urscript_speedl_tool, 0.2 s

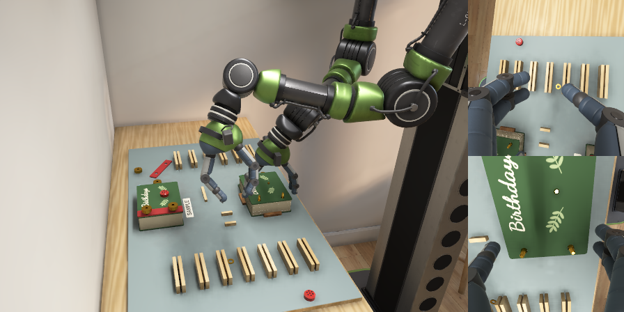R 105 591 898, -1 100 2, 97 0 23, 118, tips 0 -68 146, 12 68 147, -12 67 147. L 10 461 693, 27 87 -42, -96 19 -22, 39, tips 0 29 145, 12 -28 146, -12 -28 147. Base. Camera 1484, 1 48 88, 100 -1 0

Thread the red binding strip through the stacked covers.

speedl(in_tool([0.004, 0.000, -0.105, 0.00, 0.00, 0.00]), a=5) # right
rq_move(7) # right
set_thumb([0.000, 0.000, 0.000]) # right
set_index([0.000, 0.000, 0.000]) # right
set_middle([0.000, 0.000, 0.000]) # right
speedl(in_tool([0.000, 0.000, 0.000, 0.00, 0.00, 0.00]), a=5) # left
rq_move(176) # left
set_thumb([0.000, 0.000, 0.000]) # left
set_index([0.000, 0.000, 0.000]) # left
set_middle([0.000, 0.000, 0.000]) # left
set_base([0.000, 0.000, 0.00])
